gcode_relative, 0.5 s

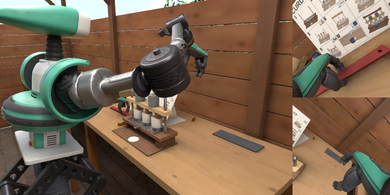R 510 -259 388, 0 0 -100, 100 -1 0, 60, tips 15 9 124, 23 84 125, 6 84 125, -10 40 66, -21 39 59. L 574 422 18, 8 0 -100, -100 -5 -8, 23, tips 15 -25 124, 24 -63 126, 6 -64 125, -10 -40 64, -21 -39 57. Base. Camera -154 -842 553, 57 77 -28, 80 -60 -3

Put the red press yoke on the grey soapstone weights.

T2 G91 G1 X-6.8 Y-43.5 Z89.2 A0.0 B0.0 C0.0 S7.8
T2 M100 (thumb) 0.5 -1.7 -0.1
T2 M100 (index) 0.0 1.5 0.0
T2 M100 (middle) 0.2 1.4 -0.1
T2 M100 (ring) 0.1 0.0 -4.5
T2 M100 (little) -0.4 -0.9 -3.3
